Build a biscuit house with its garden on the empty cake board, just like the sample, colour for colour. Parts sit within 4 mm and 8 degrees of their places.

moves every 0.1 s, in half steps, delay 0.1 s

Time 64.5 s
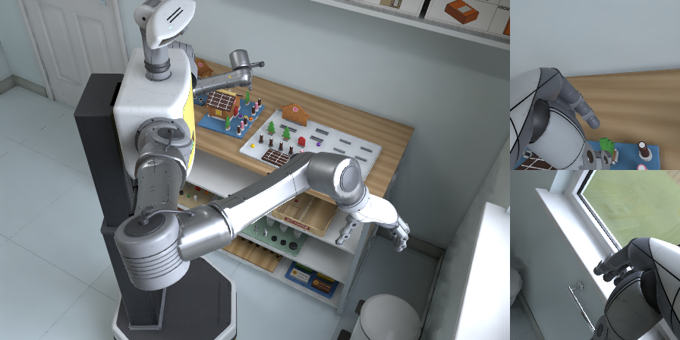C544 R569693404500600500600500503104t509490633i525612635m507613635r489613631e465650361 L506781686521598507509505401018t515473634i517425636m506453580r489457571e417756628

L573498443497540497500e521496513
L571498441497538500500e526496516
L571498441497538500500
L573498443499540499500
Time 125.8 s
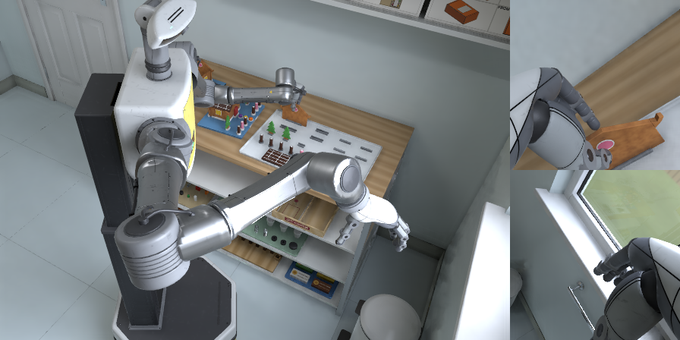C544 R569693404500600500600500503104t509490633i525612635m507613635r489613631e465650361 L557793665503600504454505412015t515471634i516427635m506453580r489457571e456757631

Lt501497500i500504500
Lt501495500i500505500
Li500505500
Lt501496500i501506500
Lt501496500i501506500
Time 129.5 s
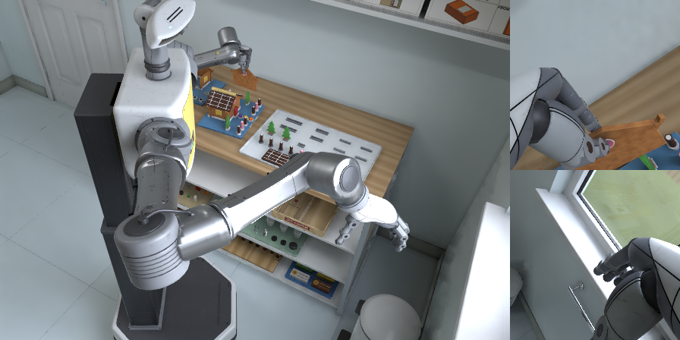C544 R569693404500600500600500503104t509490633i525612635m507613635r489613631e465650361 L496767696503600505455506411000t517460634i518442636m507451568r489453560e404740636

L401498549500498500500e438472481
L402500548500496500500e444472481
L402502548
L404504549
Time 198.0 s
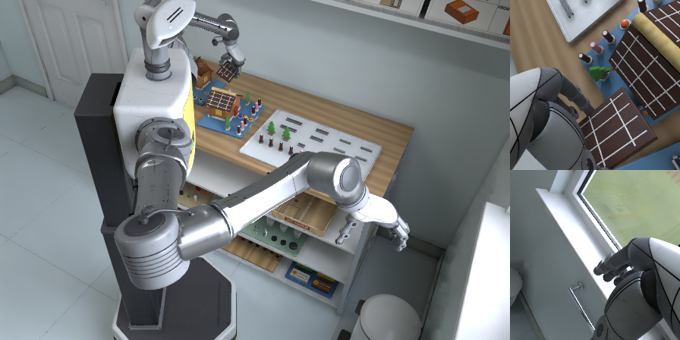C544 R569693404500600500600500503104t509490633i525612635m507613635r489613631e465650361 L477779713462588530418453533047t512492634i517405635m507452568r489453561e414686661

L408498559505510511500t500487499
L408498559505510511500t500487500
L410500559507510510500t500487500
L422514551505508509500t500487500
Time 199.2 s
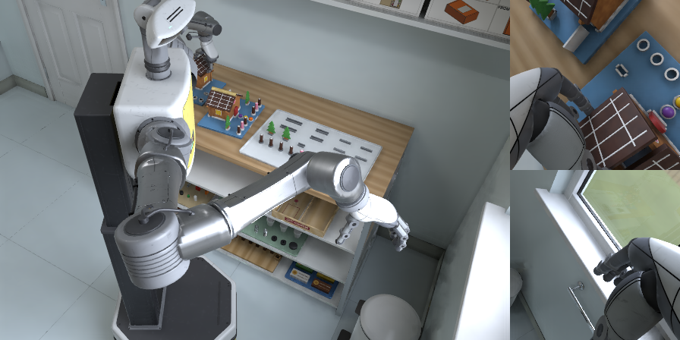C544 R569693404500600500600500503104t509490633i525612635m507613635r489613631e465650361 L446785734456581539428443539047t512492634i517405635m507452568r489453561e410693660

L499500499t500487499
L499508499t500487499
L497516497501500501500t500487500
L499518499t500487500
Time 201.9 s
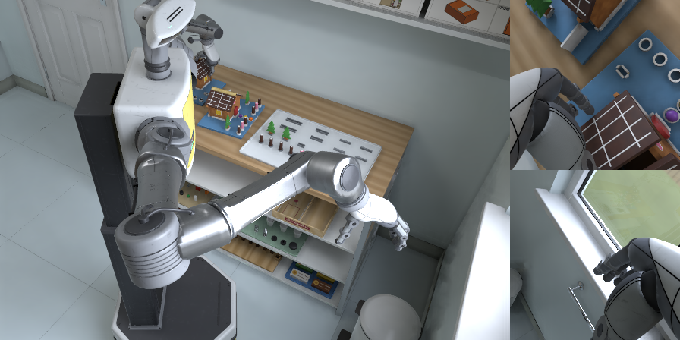C544 R569692404500600500600500503104t509490633i525612635m507613635r489613631e465650361 L448787733456581539428442538053t511496634i516401635m507453575r489457568e411695660

L506462495t500501500i500501500r500500502
hold
L499494499
hold
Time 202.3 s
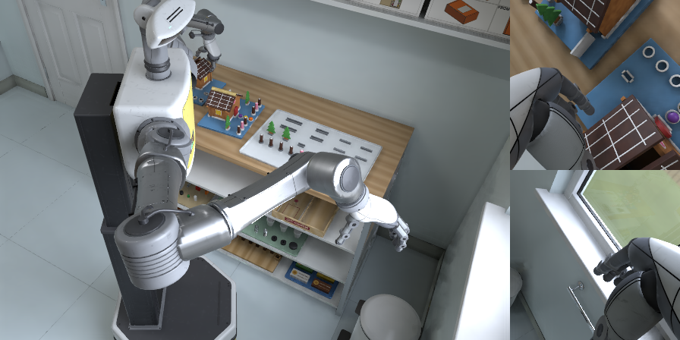C544 R569693404500600500600500503104t509490633i525612635m507613635r489613631e465650361 L449781732456581539428442538053t511497634i516402635m507453580r489457571e410690660

hold
L503474494t501497500i500505500
L512452483499500499500t501493500i500508500e486476497
L534458460496500496500t502490500i500510500e473506489
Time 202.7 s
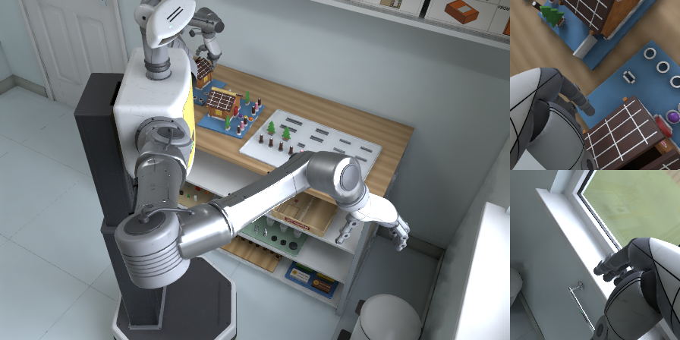C544 R569692404500600500600500503104t509490633i525612635m507613635r489613631e465650361 L450778732456581539428442538050t511495634i516405635m507453580r489457571e409688660

L556478440495500494500t502489500i500510500e475530488
L570492429495500494500t502489500i500511500
L575500425495500494500t502490500i500511500
L578504422493500493500t501492500i500504500
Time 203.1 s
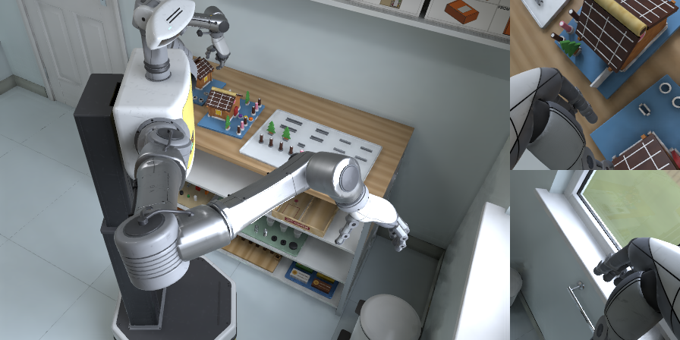C544 R569692404500600500600500503104t509490633i525612635m507613635r489613631e465650361 L463774719459584537426446540030t513482634i516418635m507453580r489457571e405690658

L576504420493498493500t501494500i500504500
L575504422493498493500t499502500i500504500
L575504422492500491500t500497499i501510499m500500498r500499498
L575504422492500491500t500499500i500501500m500500501r500500501
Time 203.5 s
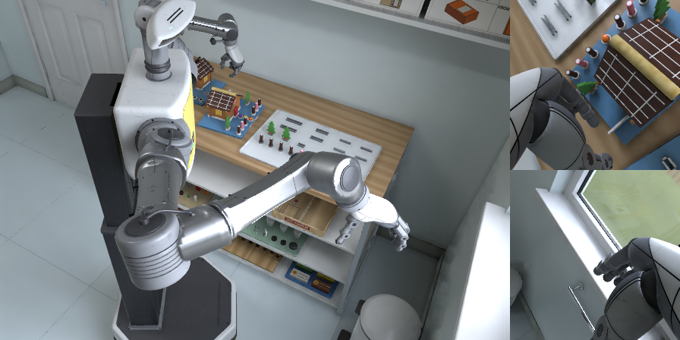C544 R569693404500600500600500503104t509490633i525612635m507613635r489613631e465650361 L480775702463587533423451542022t514477634i517425635m507453580r489457571e408691659

L578504422493500493500t500499500i499500500m500500501r500500501e531506509
L578506422493500493500t500496500i500503500m500500499r500500499e538506511
L576506420492500491500t500499500i499499500m499500500r500499500e536510510
L575506422493500490500m500500501r500500501e538520508
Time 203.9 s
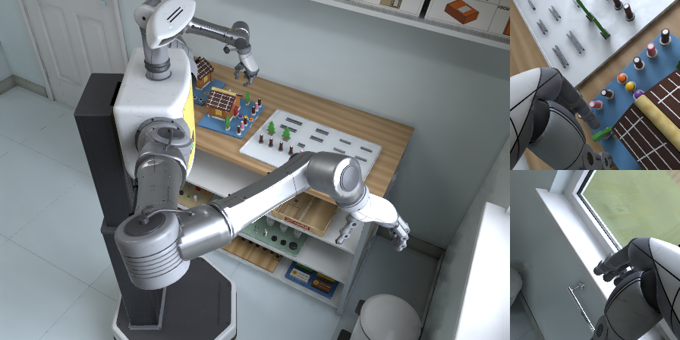C544 R569693404500600500600500503104t509490633i525612635m507613635r489613631e465650361 L497777685467590529421457544017t515474634i517428635m507453579r489456570e415693661

L575508422493500490500m500500501r500500501e546524509
L576508423492500491500e548528507
L576508423493500493500i500499500e551536504
L576510423493500493500
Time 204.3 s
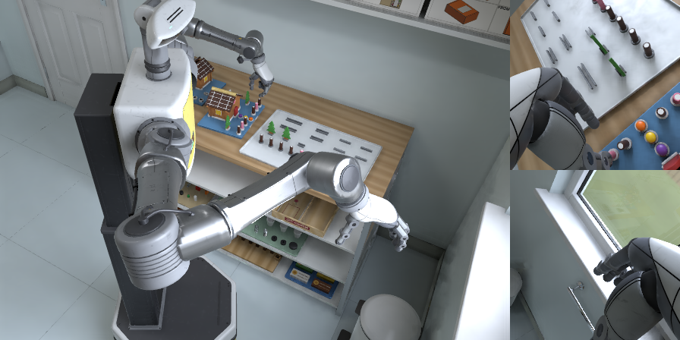C544 R569693404500600500600500503104t509490633i525612635m507613635r489613631e465650361 L514779668472593525419463546019t515474634i516425635m507453580r489456571e424697663

L576512423493500490500
L575512422493500490500
L575512422493500490500
L576512423493500490500
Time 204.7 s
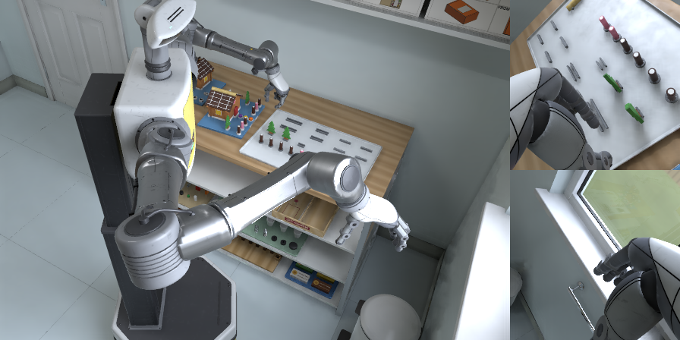C544 R569693404500600500600500503104t509490633i525612635m507613635r489613631e465650361 L531782651477595521417469547019t515474634i516425635m507453580r489456571e436707663

L576514423493500493500
L576514423493500493500
L575514425495500491500
L575516425495500491500
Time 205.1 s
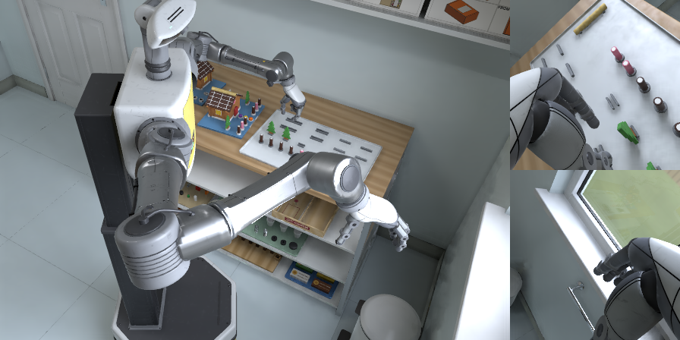C544 R569693404500600500600500503104t509490633i525612635m507613635r489613631e465649361 L548785634481597516416476548019t515474634i516425635m507453580r489456571e450720659

L575516425493500490500
L573516423493500490500
L572518425495500491500
L575518425495500491500
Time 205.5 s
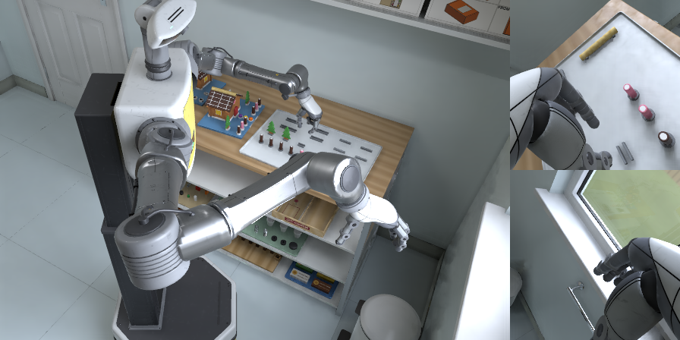C544 R569693404500600500600500503104t509490633i525612635m507613635r489613631e465649361 L565789618486598511414483549019t515474634i516425635m507453580r489456571e465732651

L575520425493500493500
L573520426495500491500
L573520426495500491500
L573520426495500491500
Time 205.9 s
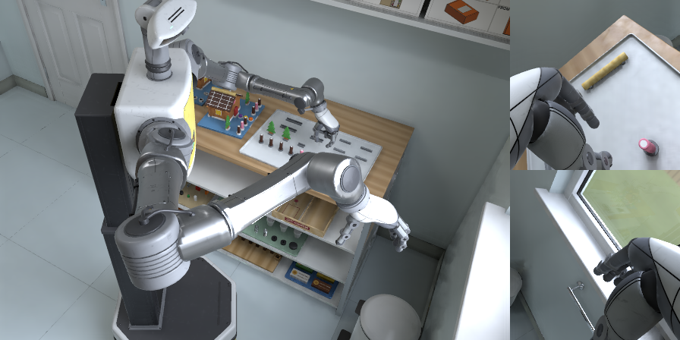C544 R569693404500600500600500503104t509490633i525612635m507613635r489613631e464649361 L582794601491599507414489549019t515474634i516425635m507453580r489456571e480741639

L573522426495498491500
L573522426493498490500
L572522427495500491500
L561526437496500493500
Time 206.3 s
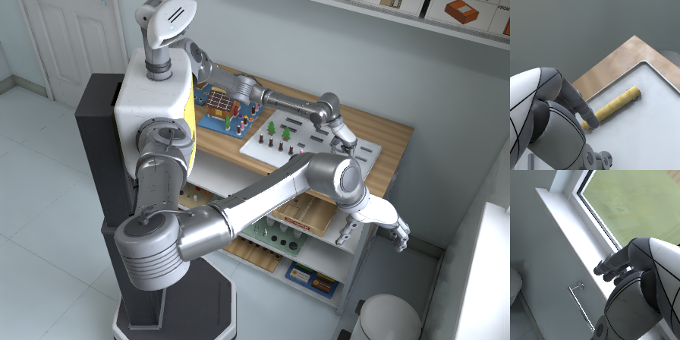C544 R569693403500600500600500503104t509490633i525612635m507613635r489613631e464649361 L599799584496600503413495549019t515474634i516425635m507453580r489456571e494746625

L550530448496500493500
L531526468
L515520486499500496500
hold
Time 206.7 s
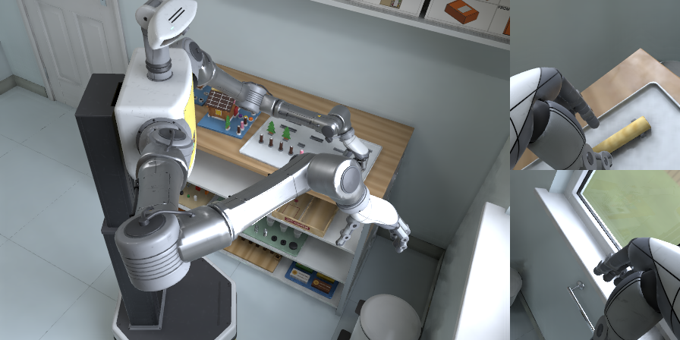C544 R570693403500600500600500503104t509490633i525612635m507613635r489613631e464649361 L609804574499600500413499550019t515474634i516425635m507453580r489456571e504748613

hold
L497500503
hold
hold
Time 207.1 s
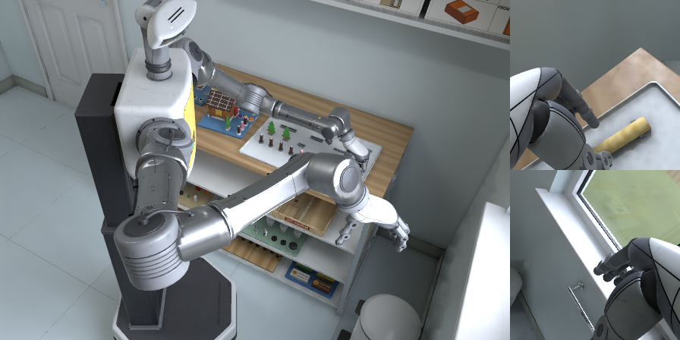C544 R569693403500600500600500503104t509490633i525612635m507613635r489613631e464649361 L609805574500600500413500550019t515474634i516425635m507453580r489456571e504749612

hold
hold
L498498504
hold
hold
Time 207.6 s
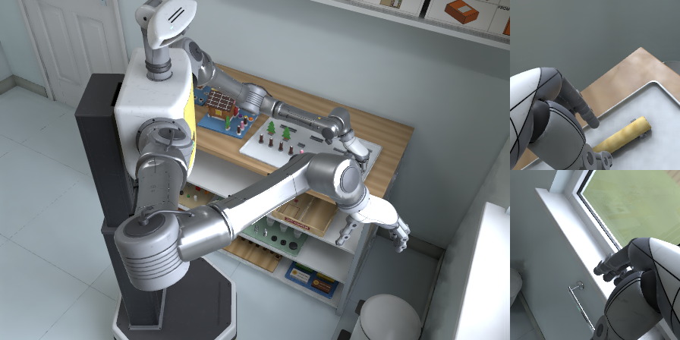C544 R569693403500600500600500503104t509490633i525612635m507613635r489613631e464649361 L609805574500600500413500550019t515474634i516425635m507453580r489456571e504749612

hold
L499514501
L499528501499498499500
L499528501
L499520501
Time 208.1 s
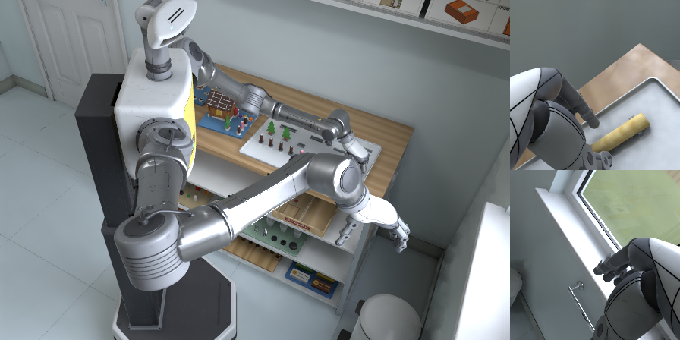C544 R569693403500600500600500503104t509490633i525612635m507613635r489613631e464649361 L610809575500600500413500549019t515474634i516425635m507453580r489456571e504749611

L497510503
hold
hold
Li500501500
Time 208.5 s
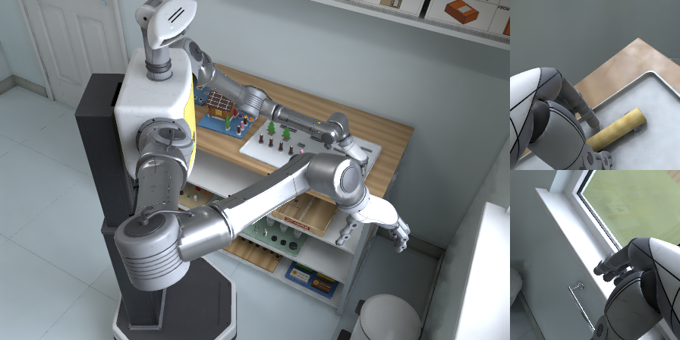C544 R569693403500600500600500503104t509490633i525612635m507613635r489613631e464649361 L610811575500600500413500549019t515474634i516425635m507453580r489456571e504750610

Lt501496500i500504500
Li500504500
Li500504500
Lt500497500i500504500
Li500504500
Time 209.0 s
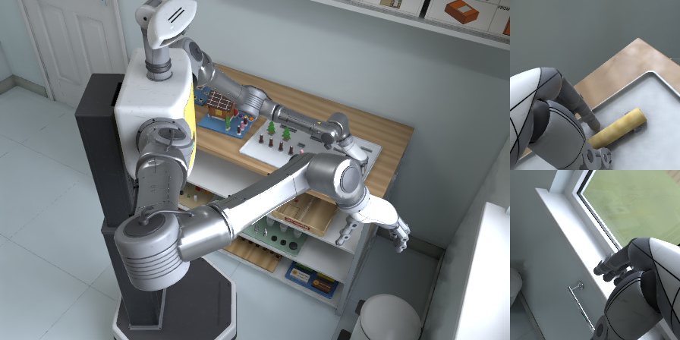C544 R569693403500600500600500503104t509490633i525612635m507613635r489613631e464649361 L610811575500600500413500549013t515470634i517429635m507453580r489456571e504750610

Lt500497501i500505500
Li500505500
Lt500496500i500505500
Lt501494500i501505500
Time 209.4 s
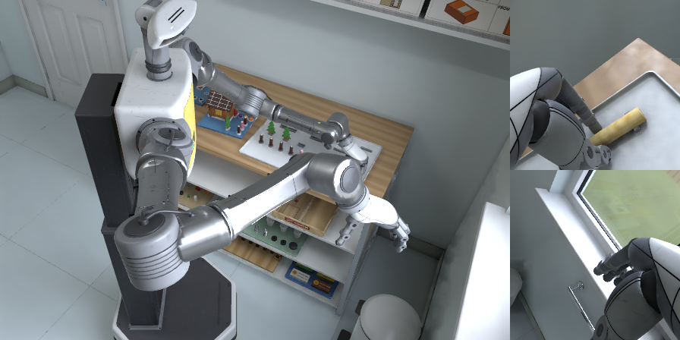C544 R569693403500600500600500503104t509490633i525612635m507613635r489613631e464649361 L610811575500600500413500549007t516468635i517435636m507453580r489456571e504750610

Lt500498499i500502499
Lt501494498i501506498m500500499r500500499
Lt501490497i502510497m500500496r500500497
L497490500t501487496i502511496r500500497
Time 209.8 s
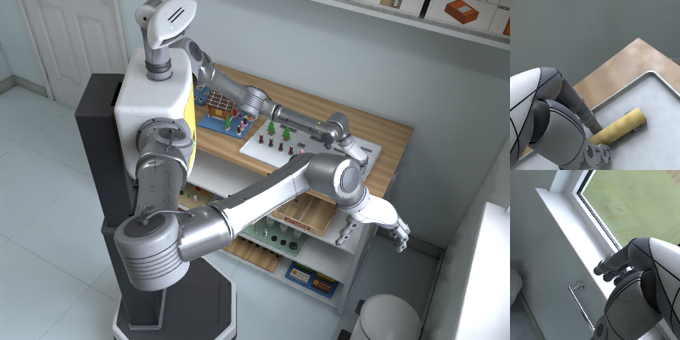C544 R569693403500600500600500503104t509490633i525612635m507613635r489613631e464649361 L610811575500600500413500549005t516466634i517436635m507453579r489456571e504750610

L497480500t501488497m500500497r500500497
L499470501t501488497i501511496m500500497r500500497
L497468503t501488497m500500497r500500497
L499478501t501488497m500500497r500500497
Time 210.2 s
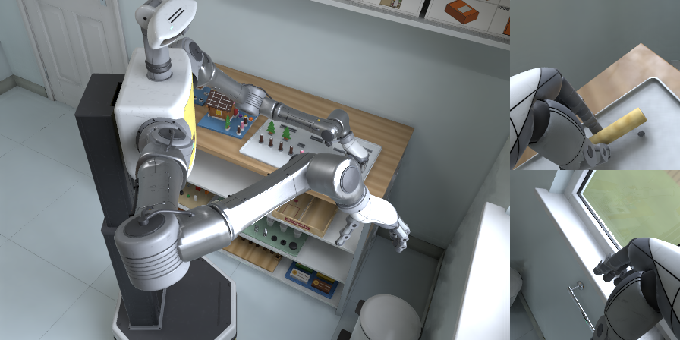C544 R569693403500600500600500503104t509490633i525612635m507613635r489613631e464649361 L610807575500600500413501549005t516466634i517437635m507453575r489456566e504749611

L499492501t501488497m500500497r500499497
Lt501488497m500500497r500499497
Lt501488497m500500497r500499497
L496496504t501488497m500500497
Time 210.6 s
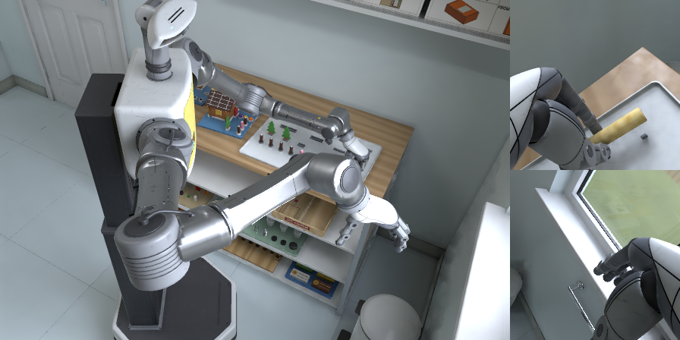C544 R569693403500600500600500503104t509490633i525612635m507613635r489613631e464649361 L610805575500600500413500549005t516466634i517437635m507452571r489455563e504749612

L480486519500490500500t501488497m500499497r500499498
L459478538500480500500t501488497
L442474555500472500500t501488496r500499499
L431474564500466500500t501488496
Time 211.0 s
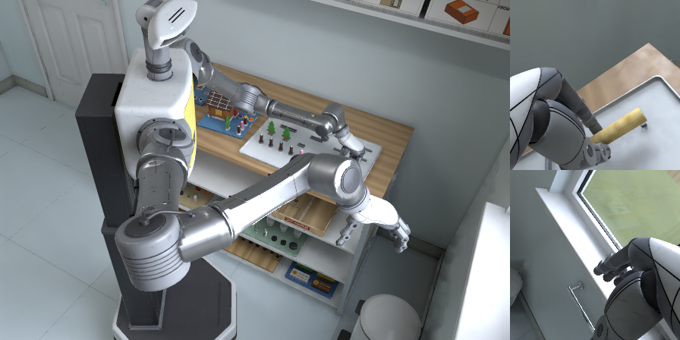C544 R569693403500600500600500503104t509490633i525612635m507613635r489613631e464649361 L604802580500600500408500540005t516466635i517437635m507451568r489454560e499751616

L427474568500462500500t501488497
L427476568499462501500t501488497
L428478570500462503500t501488497
L428478570501462501500t501488497
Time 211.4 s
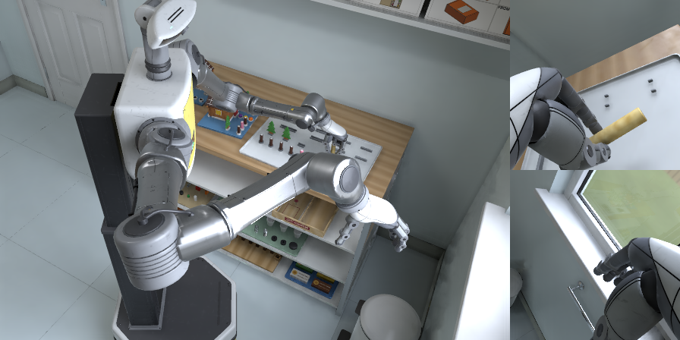C544 R569693403500600500600500503104t509490633i525612635m507613635r489613631e464649361 L589797594501600499401501513005t516466634i517437635m507451568r489454560e482755623

L427478568501462501500t501488497
L427478568500464500500t501488497
L427478568500464500500t501488496
L427480568500462503500t501488496
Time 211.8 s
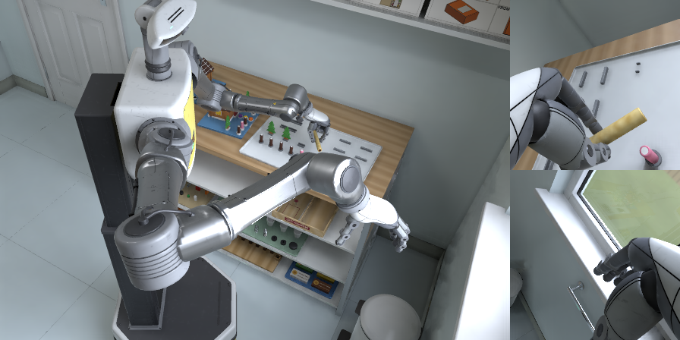C544 R569693403500600500600500503104t509490633i525612635m507613635r489613631e464649361 L573792609501600500401501485005t516466635i517437635m507451568r489454560e465758627

L428480570500462503500t501488496
L428480570501462501500t501488497
L427478568501462501500t501488497
L427478568501462501500t501488497
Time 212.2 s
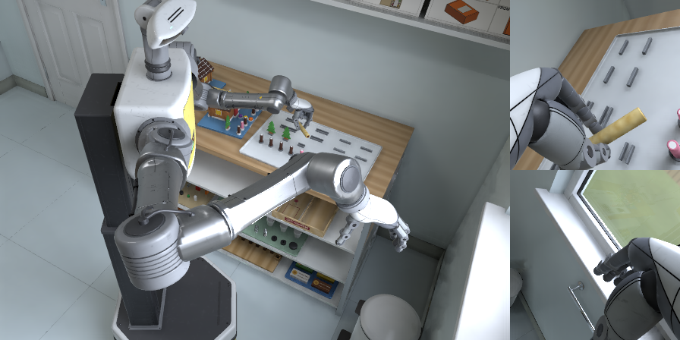C544 R569693403500600500600500503104t509490633i525612635m507613635r489613631e465649361 L558787624501600500409501458005t516466634i517437635m507451568r489454560e451759629

L427480568501462501500t501488497
L427480568500462503500t501488497
L428480570500462503500t501488497
L428480570501462501500t501488497
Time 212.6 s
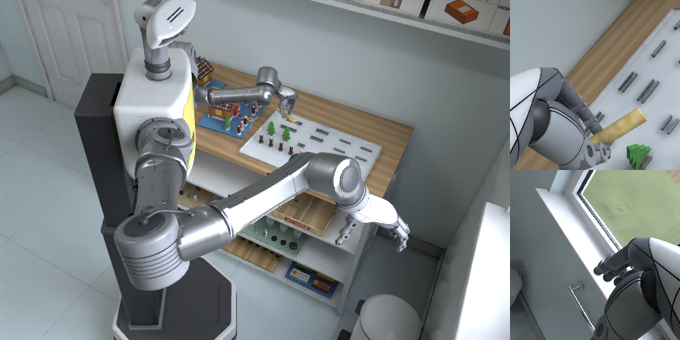C544 R569693404500600500600500503104t509490633i525612635m507613635r489613631e465649361 L542783638501600499425500434005t516466634i517437635m507451568r489454560e440759629

L427478568501462501500t501488496
L427478568501462501500t501488496
L427480568501462501500t501488497
L427480568501462501500t501488497
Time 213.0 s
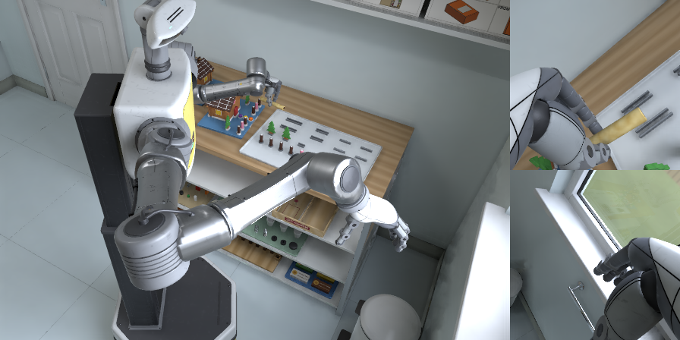C544 R569693404500600500600500503104t509490633i525612635m507613635r489613631e465649361 L527778653501600500446500416005t516465634i517437635m507451568r489454560e431759628

L427480568500462503500t501488497
L427482568500462503500t501488497
L427486568501462501500t501488497e479494504
L427492568501462501500t501488497e477494502
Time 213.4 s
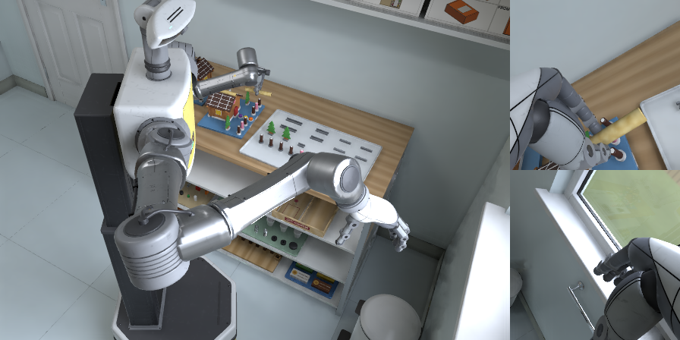C544 R569693404500600500600500503104t509490633i525612635m507613635r489613631e465650361 L512774668501600500471500404005t516466635i517437635m507451568r489454560e425758627

L427498568501462501500t501488496e482494501
L427502568501462501500t501488496
L427502568501462501500t501488496
L427502568500462500500t501488497
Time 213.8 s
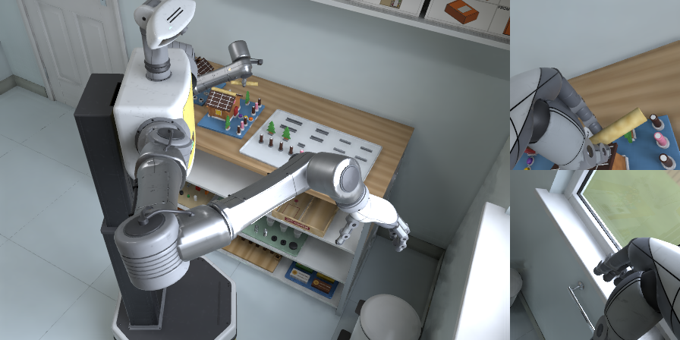C544 R569693404500600500600500503104t509490633i525612635m507613635r489613631e465650361 L496774682501600500499500400005t516465634i517437635m507451568r489454560e420757627

L427504568500462500500t501488497
L427504568500462503500t501488497
L426502570500462503500t501488497e497488514
L426502570501462501500t501488497e497486517
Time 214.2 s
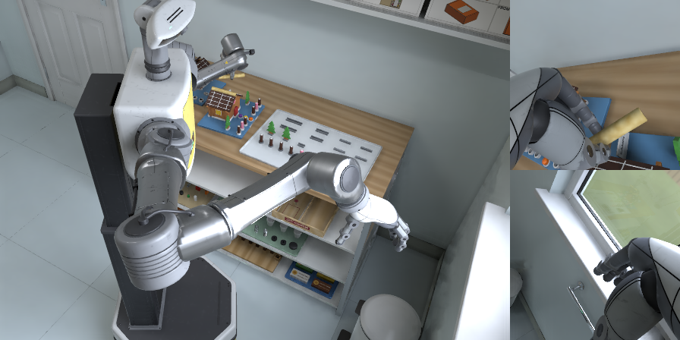C544 R569693404500600500600500503104t509490633i525612635m507613635r489613631e465650361 L481774697501600499527499404005t516466634i517437635m507451568r489454560e418756627

L426502567501462501500t501488497e501488516
L426502567501462501500t501488496e505486517
L427502568501462501500t501488496e509484522
L427504568501462501500t501488497e512482524
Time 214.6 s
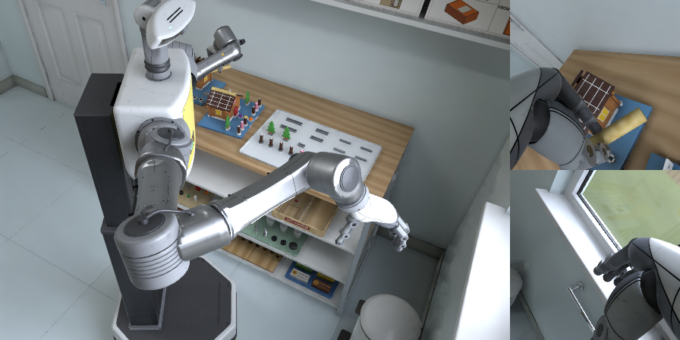C544 R569693404500600500600500503104t509490633i525612635m507613635r489613631e465650361 L465775712501600499553499415005t516465634i517437635m507451568r489454560e418753631

L427504568501462501500t501488497e515478527
L428502567501462501500t501488497e517474530
L427502566501462501500t501488497e519472535
L427504566503462500500t501488497e520468536
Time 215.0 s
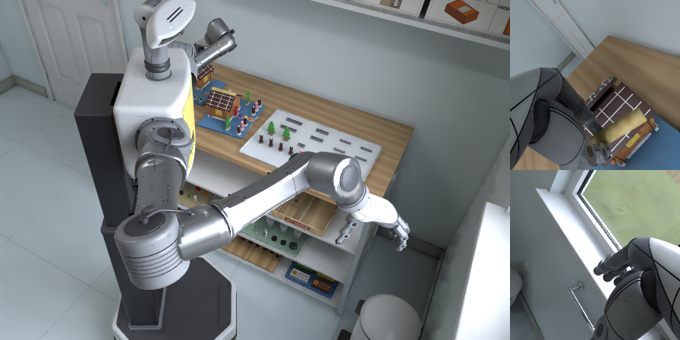C544 R569693404500600500600500503104t509490633i525612635m507613635r489613631e465650361 L450775727500600499575499433005t516466634i517437635m507451568r489454560e422748637

L436510557503466500500t501488496
L448516546501474501500t501488496
L465518530501484501500t501488496
L481516515503490500500t501488497
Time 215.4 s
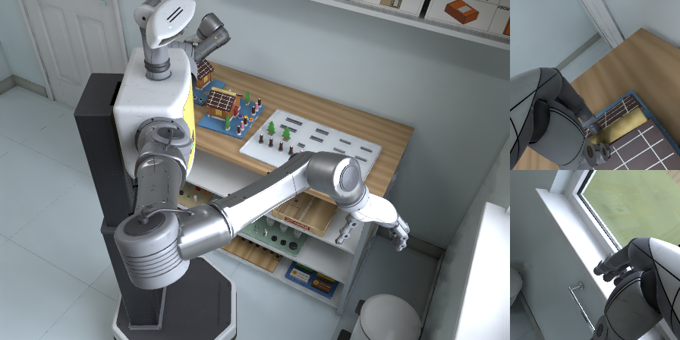C544 R569693404500600500600500503104t509490633i525612635m507613635r489613631e465650361 L438778738500600499587499452005t516465634i517437635m507451568r489454560e426742644

L491512503t501488497
Lt501488497
Lt501488497
Lt501488497
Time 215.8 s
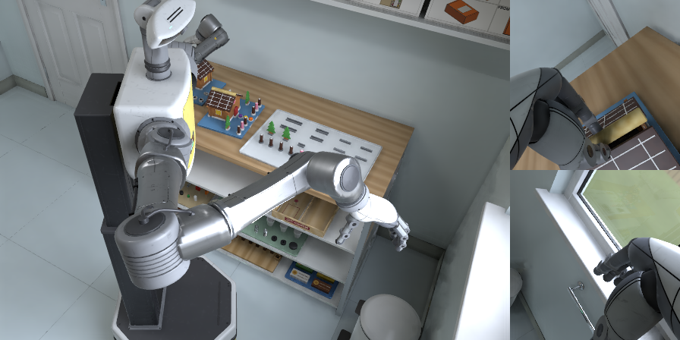C544 R569693404500600500600500503104t509490633i525612635m507613635r489613631e465650361 L436780740500600500589500454005t516466634i517437635m507451568r489454560e428741645

Lt501488497
Lt501488496
Lt501488496
L499498496t501488496
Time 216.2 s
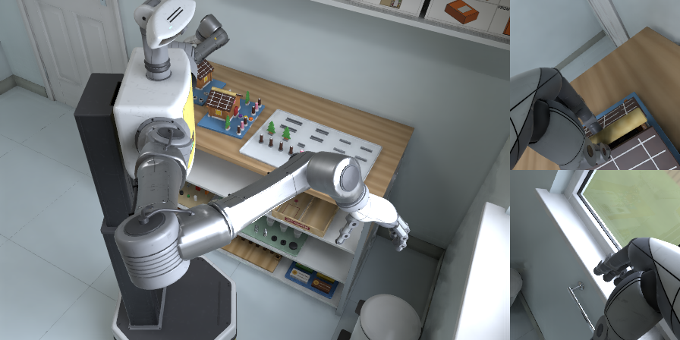C544 R569693404500600500600500503104t509490633i525612635m507613635r489613631e465650361 L436780740500600500589500454005t516465634i517437635m507451568r489454560e427741645

Lt501488497i502511497
Lt501488497
Lt501488497
Lt501488496
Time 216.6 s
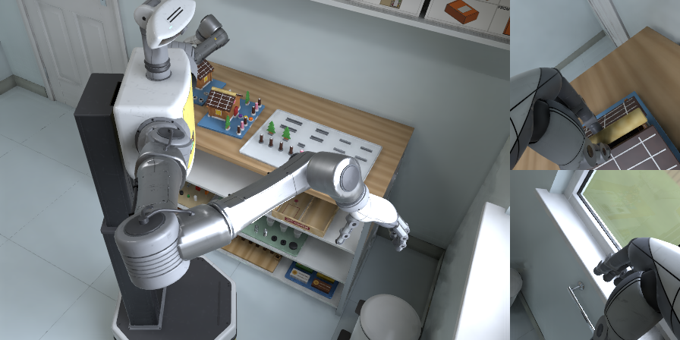C544 R569693404500600500600500503104t509490633i525612635m507613635r489613631e465650361 L436780739500600500589500454005t516465634i517436636m507451568r489454560e427741645

L499498499499500501500t501488496
L499500501494496503500t501488497
L499504501494496503500t501489497
L500506500494496503500t501489497
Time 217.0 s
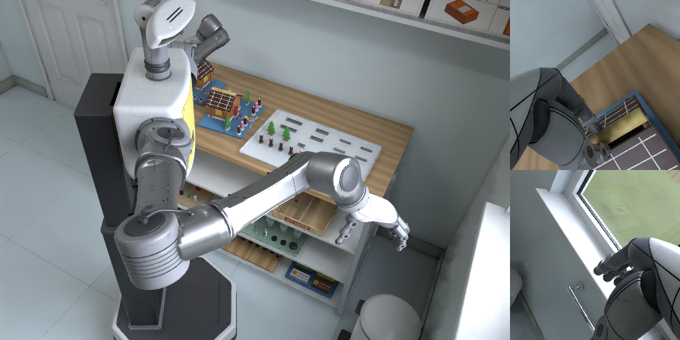C544 R569693404500600500600500503104t509490633i525612635m507613635r489613631e465650361 L436781739499600498590500456005t516465634i517436636m507451568r489454560e429740646

L499506499t501488497
L499506499t501488497
L497506497t501488497
Lt501489497
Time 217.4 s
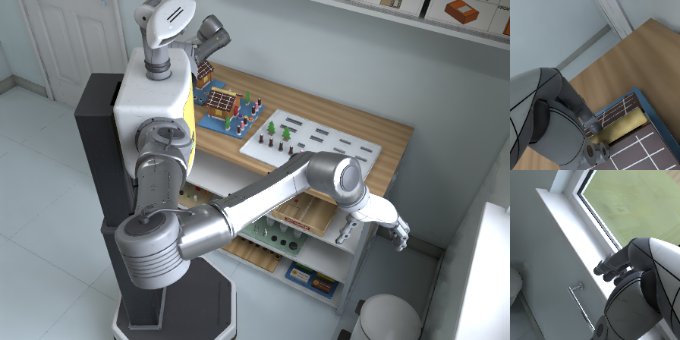C544 R569693404500600500600500503104t509490633i525612635m507613635r489613631e465650361 L436783739498600496590500457005t516465634i517436636m507451568r489454560e431740647

Lt501489497
Lt501488497
Lt501488497
L499500499t501494498i501506498
Lt500500499i500501500
Lt500501500i500499500
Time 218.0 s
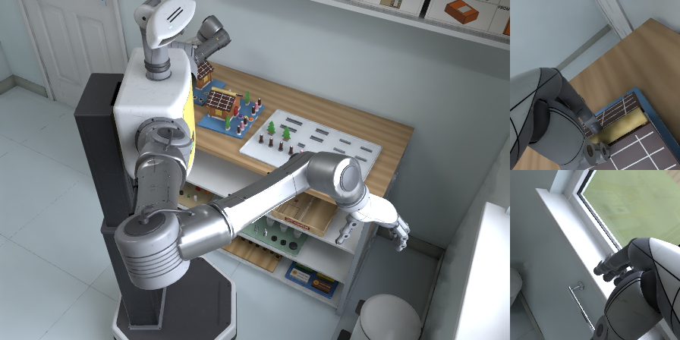C544 R569693404500600500600500503104t509490633i525612635m507613635r489613631e465650361 L436783739498600496590500457006t516465634i517436636m507451568r489454560e431740647

hold
L497500500t500501500i500499500
Li500499500
L499500499t499504500i499494500m500500501r500500501
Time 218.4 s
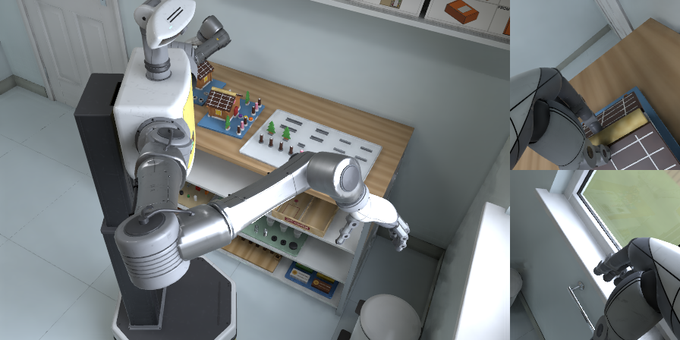C544 R569693404500600500600500503104t509490633i525612635m507613635r489613631e465650361 L436783739498600496590500457008t516468634i517434636m507451568r489454560e431740647

Lt499507499i499491499m500500502r500502505
Lt499505500i498491499m500501507r500503507
Lt500501500i500497500m500501505r500503507
Li500501500m500501507r500501506
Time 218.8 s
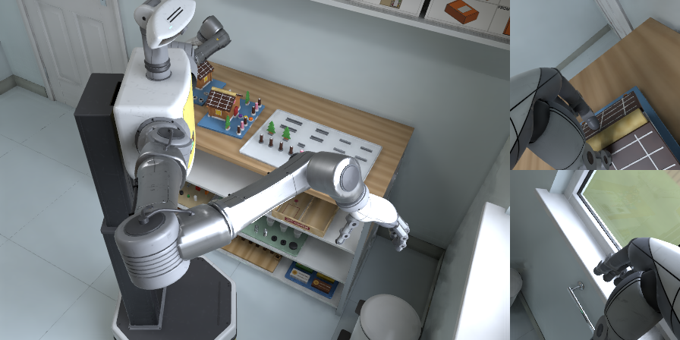C544 R569693404500600500600500503104t509490633i525612635m507613635r489613631e465650361 L436783739498600496590500457018t515473634i516425635m507452572r489456566e431740647

Lt500498500m500500506
Lm500500505
Lr500500501
L499494499
